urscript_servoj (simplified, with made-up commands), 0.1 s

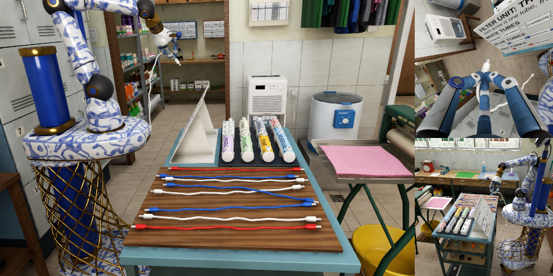R joints 3 -26 20 125 44 58 141, 327 241 1219, 27 57 -78, -70 -44 -56, 0, tips 0 -8 148, 5 3 147, -8 6 148. Torso joints 563. Base. Camera 599 -1108 1345, -9 92 -37, 100 8 -4
servoj([0.0563, -0.4476, 0.3461, 2.1892, 0.7739, 1.0129, 2.4654])
rq_move(255)
set_thumb([0.000, -0.008, 0.148])
set_index([0.005, 0.003, 0.147])
set_middle([-0.008, 0.006, 0.148])
set_torso([0.563])
set_base([0.000, 0.000, 0.0000])

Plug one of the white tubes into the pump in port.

set_thumb([0.000, 0.000, 0.144])
set_index([-0.003, -0.002, 0.142])
set_middle([0.003, -0.002, 0.142])
set_base([0.000, 0.003, 0.0000])
